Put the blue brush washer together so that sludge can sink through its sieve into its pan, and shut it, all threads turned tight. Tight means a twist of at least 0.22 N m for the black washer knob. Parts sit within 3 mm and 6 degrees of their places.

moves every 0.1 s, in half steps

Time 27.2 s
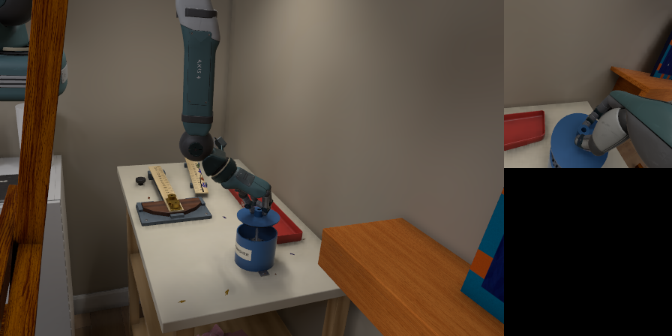C521 R515621490522591536593492463008t515530624i515560626m506545563e467490478

hold
hold
R500504500
R501508501
R501510501
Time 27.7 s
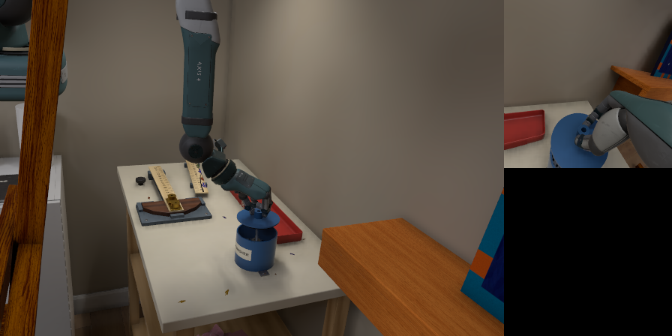C521 R515623490522591536593492463008t515530624i515560626m506545563e467491478

R500510500
R500508500
R500508500
hold
hold
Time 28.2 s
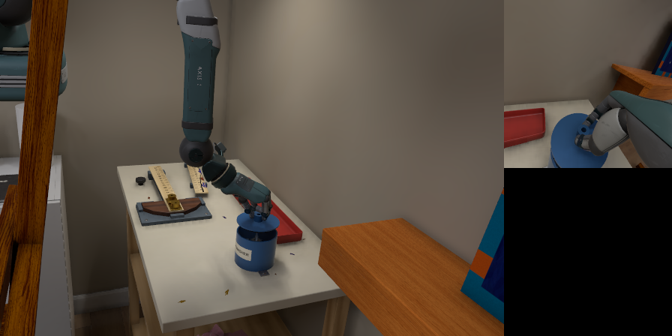C521 R515625490522591536593492463008t515530624i515560626m506545563e468493478

hold
R500514500
R500530500
R500534500
R499528499
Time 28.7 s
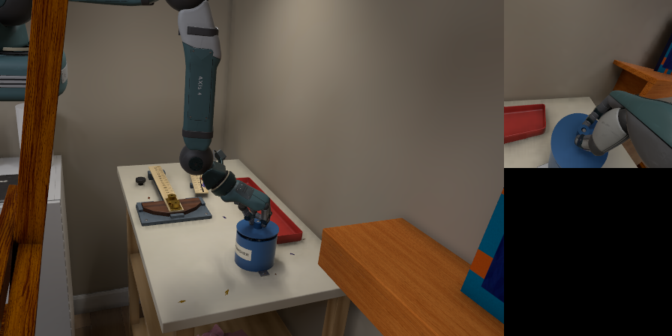C521 R515630490522591536593492463008t515530624i515560626m506545563e469498478

R499516499
hold
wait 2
Rt502510497i502490497
Rt499500500i500499500
Rt500498500i500502500
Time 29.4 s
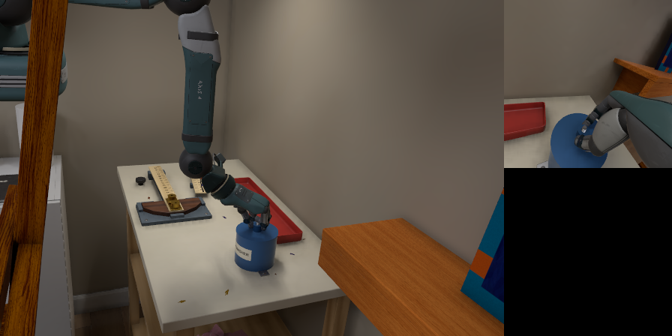C521 R515632490522591536592492463010t515529624i516561626m506545563e469500478

Rt500496500i499504500
Rt501490500i500512499m500500502
Rt501481500i500521499m500500504
Rt500487500i500517499m500499504
Ri500509500m500500506
